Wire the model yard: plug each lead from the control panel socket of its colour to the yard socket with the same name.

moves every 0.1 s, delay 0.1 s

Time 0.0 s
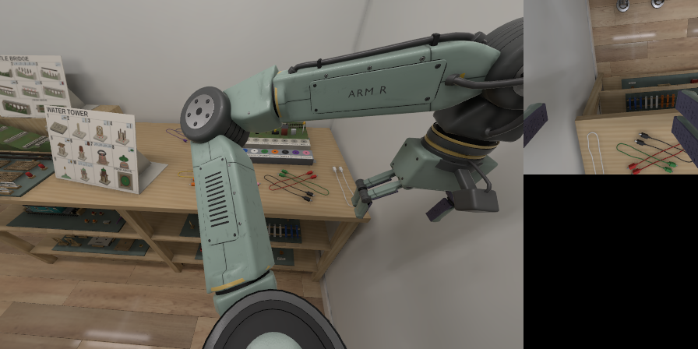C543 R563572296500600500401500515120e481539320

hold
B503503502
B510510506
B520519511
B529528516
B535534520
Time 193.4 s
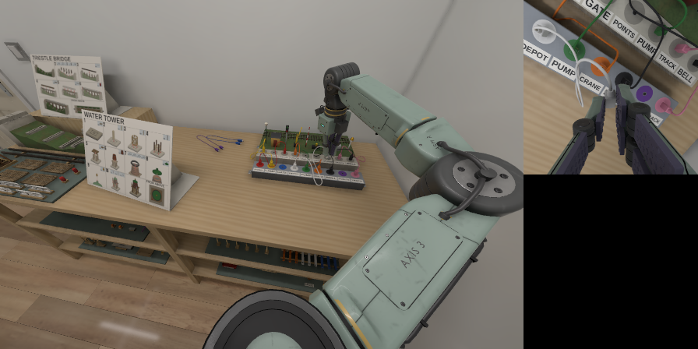C543 R560596383512599510592486537011e575552291

R451503536524514512500
R451504535525515510500
R450504536526516508500
R450504536526516506500
R450504535525515505500
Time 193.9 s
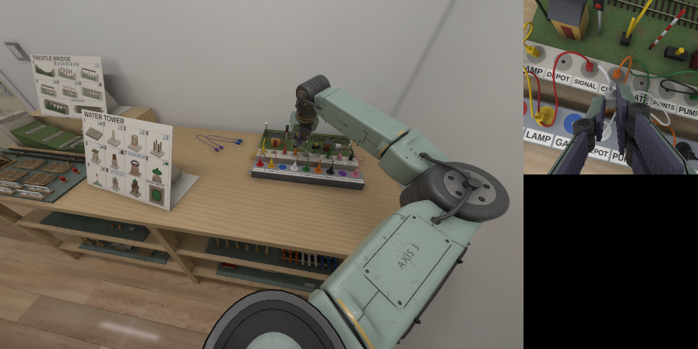C543 R534597402503587549600494506011e576558293

R453506532523514503500e486508522
R460508527520512502500
R474517518514508501500
R488525508507504500500
R496523503
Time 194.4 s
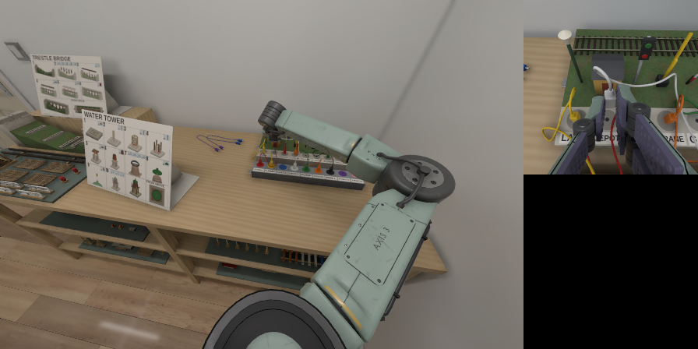C543 R515602415512568573599500484011e569562303

R499516500501500500500
R500508499
hold
hold
hold
R500507500
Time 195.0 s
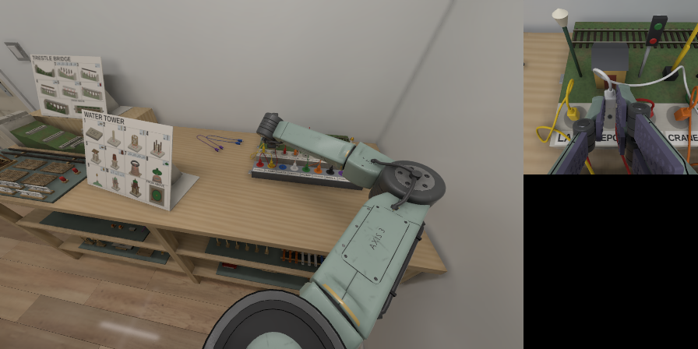C543 R515608415512567573599500484011e569566304

R500515500
R500520500
R500518500
R500514499
R500511499499500500500
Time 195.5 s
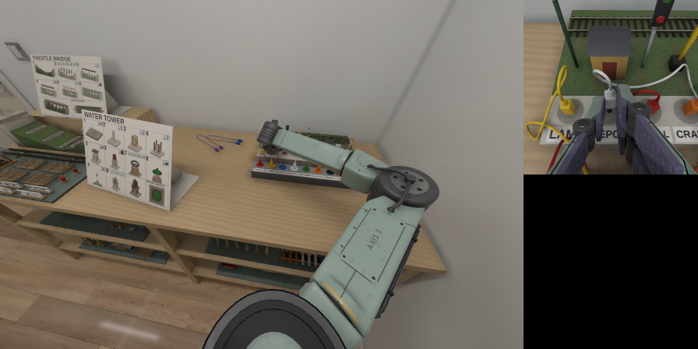C543 R515615415512567574599500484011e570570305

R501509500495500501500
R501508501490500502500
R501510501485500502500
R501513500482500502500
R501515500481501503500
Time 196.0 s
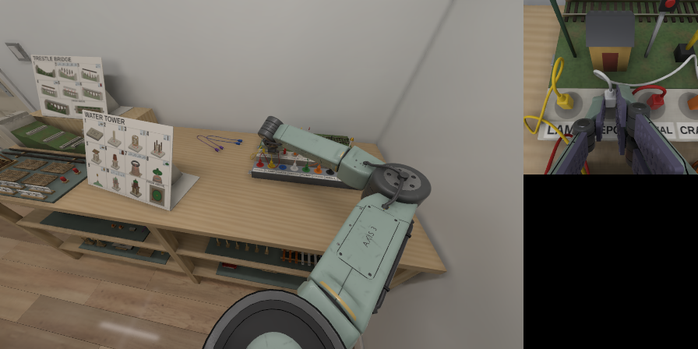C543 R515618416510576564599500484011e568570308

R501517501482501503500
R501516501487500502500
R501512501
R501508501
R501503501
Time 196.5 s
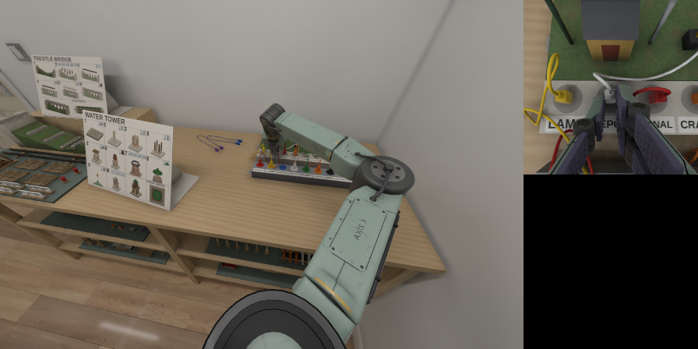C543 R515619416508586550599501484011e562569312

R501502500
hold
R501502500
hold
R500500500500500500500
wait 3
R500500500500500500510
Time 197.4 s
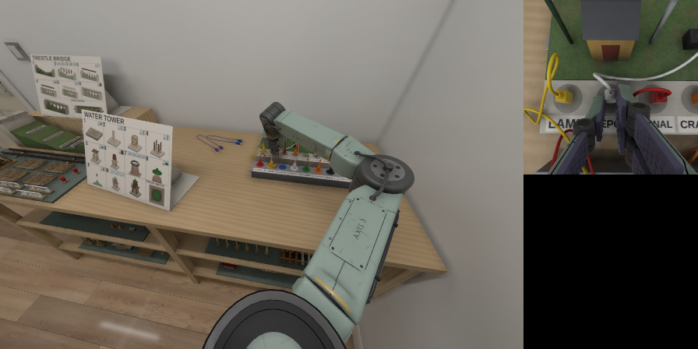C543 R515618415507587548599500484011e562568312

R500500500500500500507
hold
hold
hold
R501497501498500500500
R501492502496501500500
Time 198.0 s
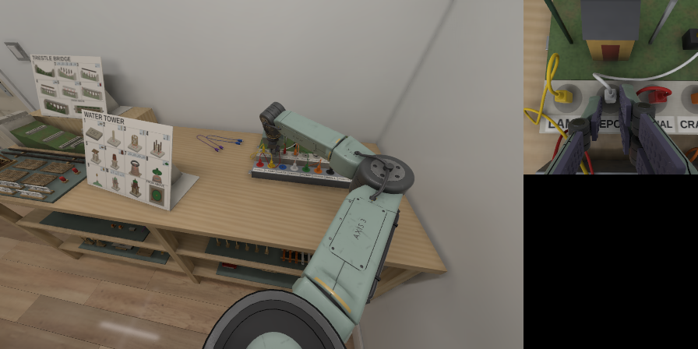C543 R515618415507587548599500484018e562568312

R500488502495501500500
R499488501495500501500
R500492501
R500496501498500500500
R500499500
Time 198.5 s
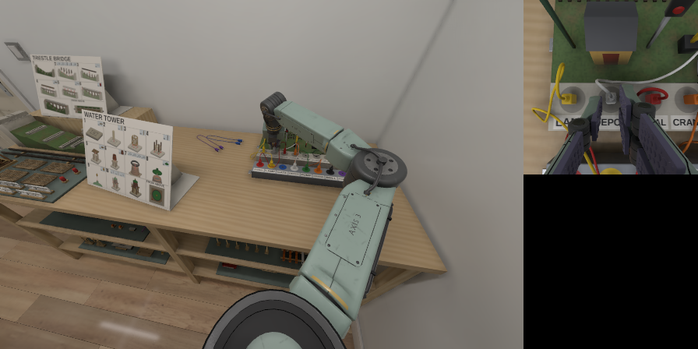C543 R515614416507590542599500484018e559566314

R500500500500500500491
hold
hold
hold
hold
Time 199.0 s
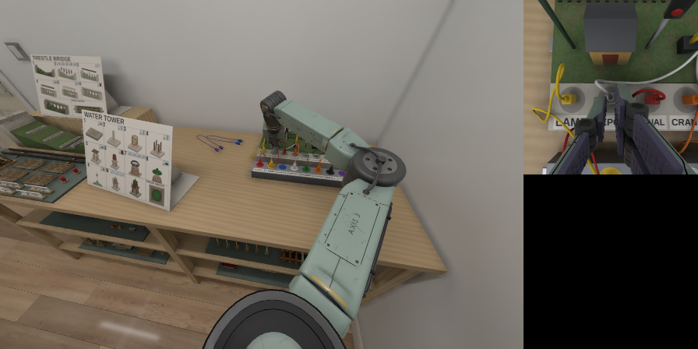C543 R515613416507591541599500484008e558566314

R500503500
R500507500
R500511500
R500513500
R501513500
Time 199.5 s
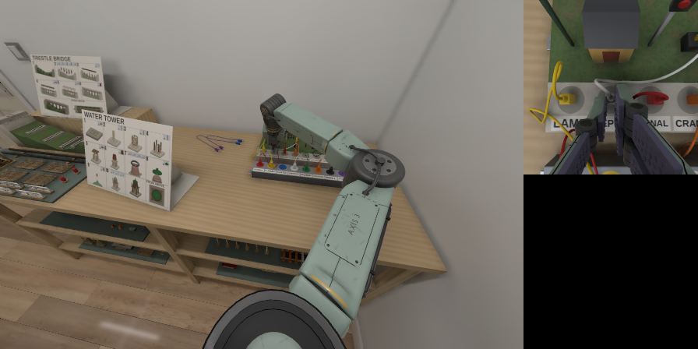C543 R514616416507591542599500484008e558567315

R501515500499500500497
R501516501
R501515501
R501511501498500500508
R501505500
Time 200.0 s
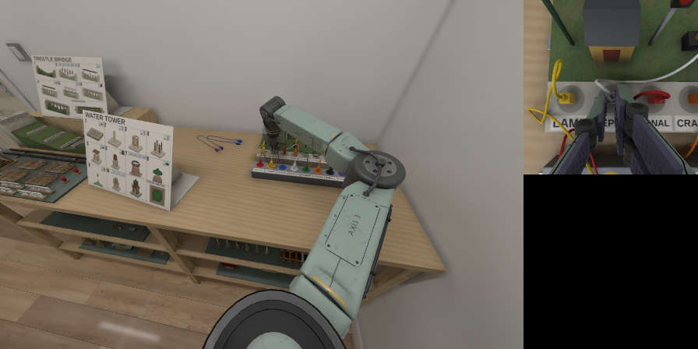C543 R514616417507590543599500484008e559567315

R501504500
R501503500
hold
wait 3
R501503500499500500510
hold
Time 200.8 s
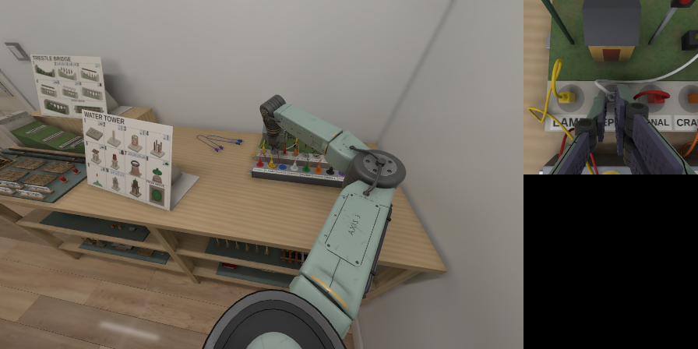C543 R514616416507591542599500484008e559567314

R501502500
R501501500
R500495498
R499488496
R498475493
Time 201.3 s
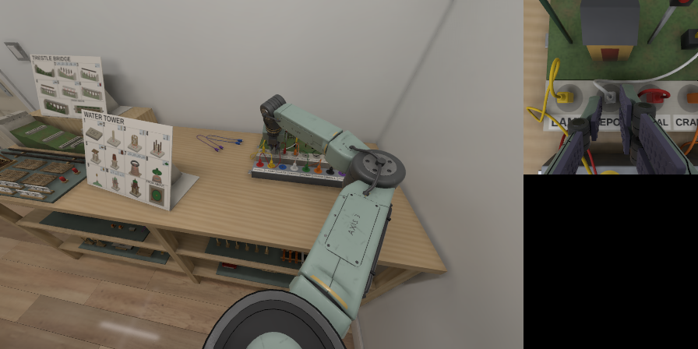C543 R515616415507591541599500484018e559566314

R495465491500499500500
R485468496501494499500
R473477503501489498500
R458489510501484497500
R448496514502479496500
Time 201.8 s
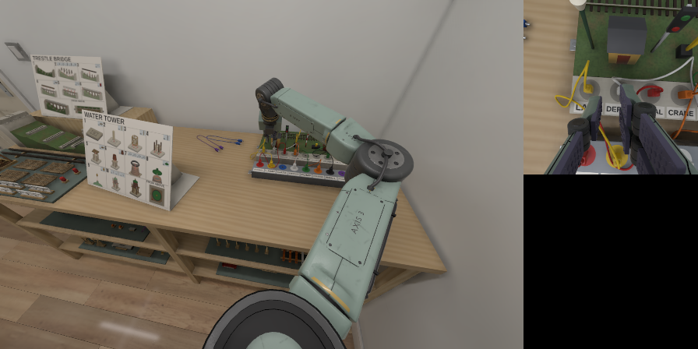C543 R508602414505590543600499492018e557560314

R443502515503477496500
R444507515503477496500
R443512515503476496500
R444516515504476497500
R443519515504476497500
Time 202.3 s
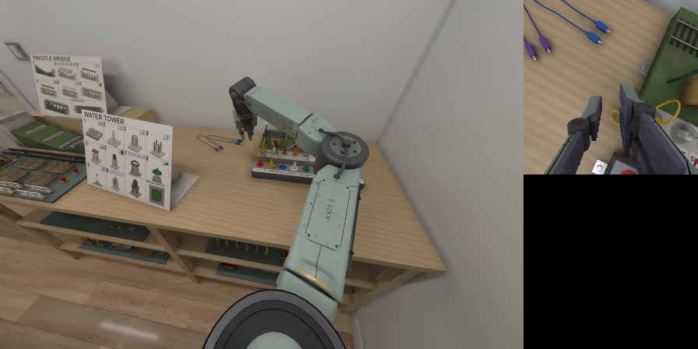C543 R480603421493589546595491531018e541562324

R445519515505477498500
R448518514505479498500
R454516513504481499500
R468511509503487499500
R483506506502492500500
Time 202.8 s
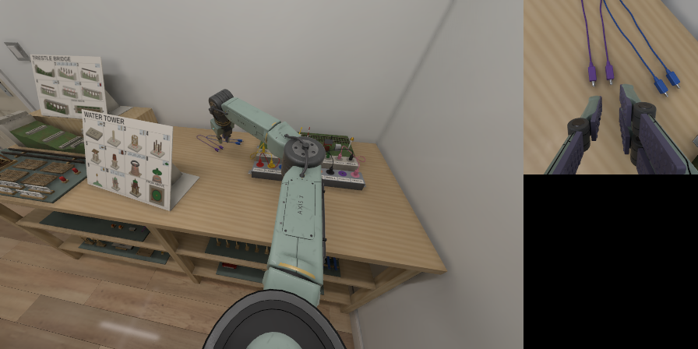C543 R452612428479586546575484565018e523570331

R495502503
hold
hold
hold
R498503502
R495507505500499500500
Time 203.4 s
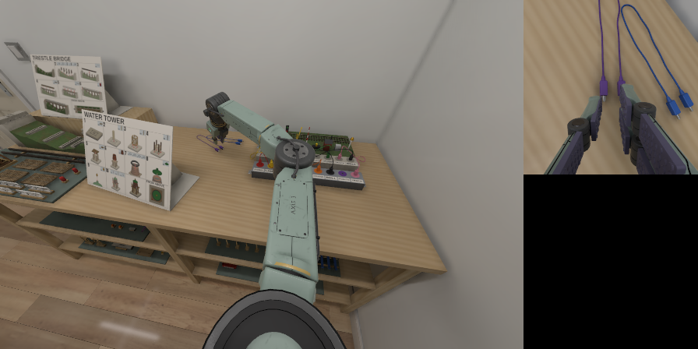C543 R448614430476585546570483569018e520571332

R488515512500498500500
R483521517500497500500
R482525517
R486523514501498500500
R492519508
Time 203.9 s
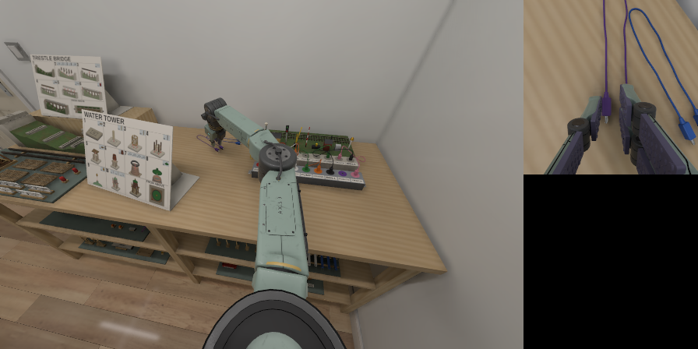C543 R442622436474586545567483572018e509576334

R497514502
R501509498
R505505497
R505503496
R504502496
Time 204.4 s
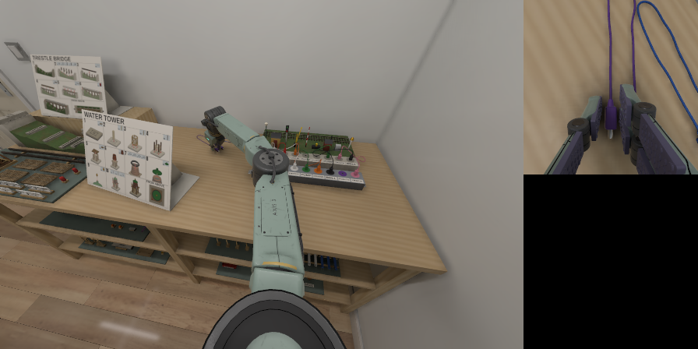C543 R440629437474585545567482572018e507580334

R503501497
hold
hold
R500501500500500500482
hold
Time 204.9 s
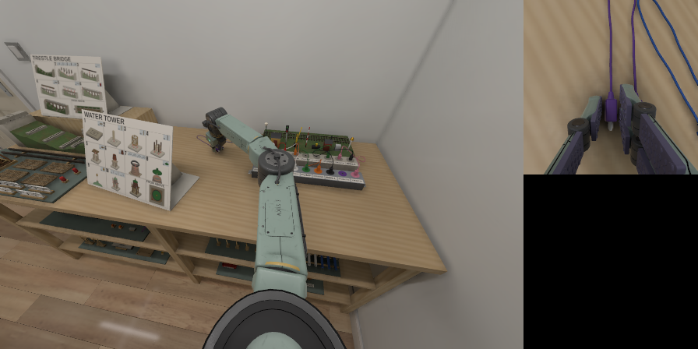C543 R441629436473585545567482572018e510580334

hold
hold
R499501500
hold
hold
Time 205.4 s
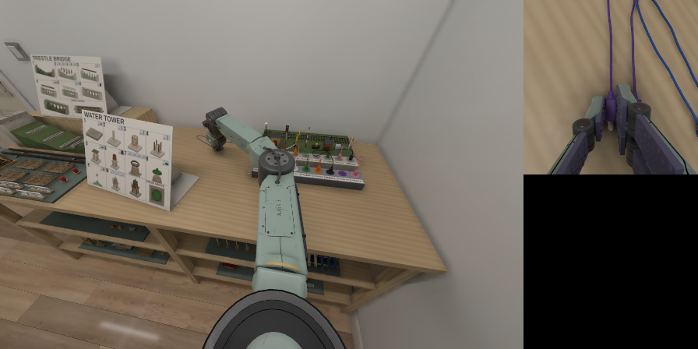C543 R442629436474585546567482572011e510580334

hold
hold
hold
R501497498
R502490495
